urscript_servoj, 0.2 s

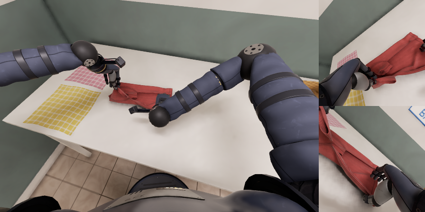R joints 89 14 -122 116 -149 92 -50, 484 -45 26, 23 -6 -97, 94 -23 24, 55, tips 15 12 124, 21 82 126, 4 82 126, -13 83 122, -28 85 109. L joints 95 45 -101 104 70 -64 52, 556 158 125, -16 4 -99, -96 23 17, 0, tips 14 -41 125, 22 -51 126, 2 -49 125, -13 -47 122, -28 -48 109. Torso joints 659. Base. Head -5 55. Camera 122 -6 559, 57 -5 -82, -9 -100 0
servoj([1.5565, 0.2479, -2.1355, 2.0243, -2.5952, 1.6073, -0.8665]) # right
rq_move(108) # right
set_thumb([0.015, 0.012, 0.124]) # right
set_index([0.021, 0.082, 0.126]) # right
set_middle([0.004, 0.082, 0.126]) # right
set_ring([-0.013, 0.083, 0.122]) # right
set_little([-0.028, 0.085, 0.109]) # right
servoj([1.6652, 0.7781, -1.7693, 1.8233, 1.2277, -1.1119, 0.9125]) # left
rq_move(255) # left
set_thumb([0.014, -0.041, 0.125]) # left
set_index([0.022, -0.051, 0.126]) # left
set_middle([0.002, -0.049, 0.125]) # left
set_ring([-0.013, -0.047, 0.122]) # left
set_little([-0.028, -0.048, 0.109]) # left
set_torso([0.659])
set_base([0.000, 0.000, 0.0000])
set_head([-0.0863, 0.9594])

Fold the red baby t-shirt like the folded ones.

servoj([1.5551, 0.2465, -2.1358, 2.0288, -2.5958, 1.6125, -0.8629]) # right
rq_move(134) # right
set_thumb([0.015, 0.018, 0.124]) # right
set_index([0.021, 0.078, 0.126]) # right
set_middle([0.004, 0.077, 0.126]) # right
set_ring([-0.013, 0.078, 0.122]) # right
set_little([-0.028, 0.081, 0.109]) # right
set_thumb([0.019, -0.075, 0.106]) # left
set_index([0.019, -0.030, 0.116]) # left
set_middle([0.005, -0.039, 0.120]) # left
set_ring([-0.013, -0.046, 0.121]) # left
set_base([0.000, 0.000, 0.0003])
set_head([-0.0876, 0.9592])
